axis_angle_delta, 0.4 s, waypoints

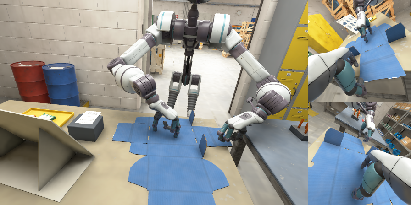R 739 -2 22, 1 1 -100, 16 99 1, 59, tips 19 2 153, 20 109 154, 8 54 91. L 715 290 22, 7 -12 -99, -56 81 -14, 28, tips 25 -25 134, 25 -92 135, 8 -54 93. Base. Camera 1394 99 498, -87 -23 -44, -28 96 6

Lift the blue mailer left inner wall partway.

right position: -0.1 -0.1 -1.9; rotation: -0.11 0.99 0.01 0.5; gripper: 5.6; thumb: 0.2 0.3 0.1; index: 0.1 0.1 0.0; middle: 0.0 0.0 0.0
left position: 0.8 0.6 -2.2; rotation: 0.63 -0.06 0.77 1.1; gripper: 2.8; thumb: 0.0 0.0 0.0; index: -0.1 0.0 0.0; middle: 0.0 0.0 0.0
